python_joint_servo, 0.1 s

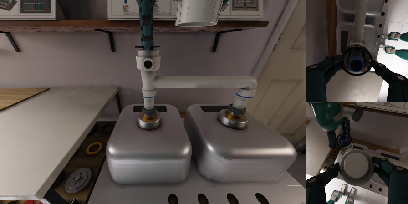R joints 128 70 -91 128 -95 64 -19, 451 -86 345, 55 20 -81, 35 -94 0, 69, tips 0 -45 145, 12 41 147, -12 42 147. L joints 106 28 -68 60 -87 99 -122, 554 17 265, 0 0 -100, -100 -5 0, 67, tips 0 43 145, 12 -42 147, -12 -42 147. Torso joints 471. Base. Head 0 30. Camera 198 0 267, 87 0 -50, 0 -100 0
right.servo_j([2.235, 1.213, -1.584, 2.236, -1.663, 1.119, -0.334])
right.gripper.move(0.069)
right.move_thumb(0.000, -0.045, 0.145)
right.move_index(0.012, 0.041, 0.147)
right.move_middle(-0.012, 0.042, 0.147)
left.servo_j([1.848, 0.496, -1.183, 1.053, -1.515, 1.730, -2.132])
left.gripper.move(0.067)
left.move_thumb(0.000, 0.043, 0.145)
left.move_index(0.012, -0.042, 0.147)
left.move_middle(-0.012, -0.042, 0.147)
torso.move(0.471)
base.move(0.000, 0.000, 0.000)
head.move(0.000, 0.522)

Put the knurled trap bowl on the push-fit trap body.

right.gripper.move(0.055)
right.move_thumb(0.000, -0.016, 0.140)
right.move_index(0.012, 0.016, 0.142)
right.move_middle(-0.012, 0.018, 0.143)
left.servo_j([1.845, 0.496, -1.185, 1.055, -1.517, 1.727, -2.131])
left.gripper.move(0.054)
left.move_thumb(0.000, 0.037, 0.145)
left.move_index(0.012, -0.038, 0.146)
left.move_middle(-0.012, -0.038, 0.147)
